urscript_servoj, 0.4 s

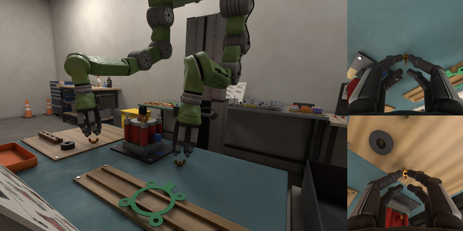R joints 2 -1 54 35 148 114 -82, 514 -186 56, -9 11 -99, -74 -67 0, 8, tips 19 -12 146, 18 12 147, -18 12 146, -18 -12 146. L joints 1 -23 46 74 150 111 4, 449 177 50, 10 -11 -99, 75 66 0, 8, tips 19 12 146, 18 -12 146, -18 -12 146, -18 12 146. Torso joints 848. Base. Camera 889 427 263, -82 -53 -20, -55 84 3
servoj([0.0348, -0.0252, 0.9479, 0.6109, 2.5896, 1.9953, -1.4239]) # right
rq_move(240) # right
set_thumb([0.019, -0.012, 0.146]) # right
set_index([0.018, 0.012, 0.147]) # right
set_middle([-0.018, 0.012, 0.146]) # right
set_ring([-0.018, -0.012, 0.146]) # right
servoj([0.0183, -0.3939, 0.7974, 1.2892, 2.6187, 1.9446, 0.0760]) # left
rq_move(238) # left
set_thumb([0.019, 0.012, 0.146]) # left
set_index([0.018, -0.012, 0.146]) # left
set_middle([-0.018, -0.012, 0.146]) # left
set_ring([-0.018, 0.012, 0.146]) # left
set_torso([0.848])
set_base([0.000, 0.000, 0.0000])

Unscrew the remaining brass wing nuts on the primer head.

servoj([0.0124, -0.2654, 1.1186, 0.8563, 2.5701, 2.1806, -0.9091]) # right
rq_move(255) # right
set_thumb([0.019, -0.011, 0.147]) # right
set_index([0.018, 0.010, 0.146]) # right
set_middle([-0.018, 0.010, 0.147]) # right
set_ring([-0.018, -0.011, 0.146]) # right
servoj([0.0007, -0.4290, 1.0270, 1.1897, 2.5795, 2.1590, -0.5717]) # left
rq_move(255) # left
set_thumb([0.019, 0.010, 0.146]) # left
set_index([0.018, -0.010, 0.146]) # left
set_middle([-0.018, -0.010, 0.147]) # left
set_ring([-0.018, 0.010, 0.147]) # left
set_base([0.000, 0.000, 0.0001])
